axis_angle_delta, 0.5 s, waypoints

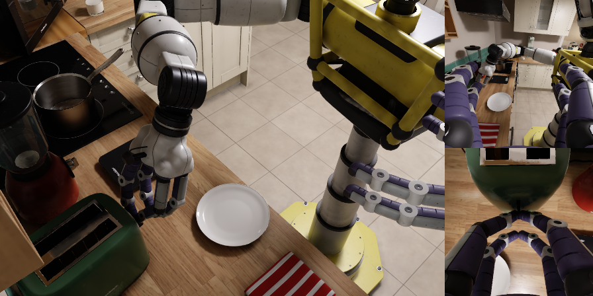R 790 -16 99, 44 12 -89, 27 -96 0, 0, tips 30 -10 235, 29 11 235, -29 9 234, -29 -12 234. L 404 315 430, 16 -98 -7, -98 -17 6, 202, tips 29 117 235, 29 -117 234, -29 -117 234, -29 117 234. Camera 915 554 949, -35 -57 -75, -85 52 0

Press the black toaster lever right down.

right position: -2.7 -0.7 4.0; rotation: 0.00 0.91 0.41 0.4; thumb: 0.0 0.0 -0.2; index: 0.0 -0.3 -0.3; middle: 0.0 0.0 -0.2; ring: 0.0 0.3 -0.2
left position: 0.0 0.0 0.0
